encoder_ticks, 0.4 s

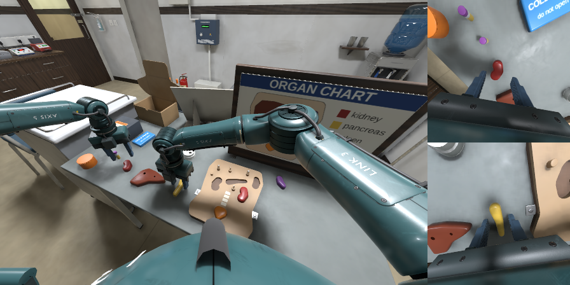R joints 88 -9 -106 74 -88 75 104, 404 125 27, 0 0 -100, -35 -94 0, 41. L joints 106 55 -123 85 -79 71 46, 505 367 70, 1 0 -100, 34 -94 0, 54. Torso joints 377. Base. Head 0 42. Camera 113 0 491, 74 0 -67, 0 -100 0
3044,1942,847,2895,1042,2900,3234,41,3248,2672,648,3015,1150,2851,2570,54,377,0,0,2048,2047,2526

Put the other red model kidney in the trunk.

3036,1940,841,2890,1037,2894,3233,16,3248,2671,648,3015,1150,2851,2570,54,377,0,0,2048,2048,2526
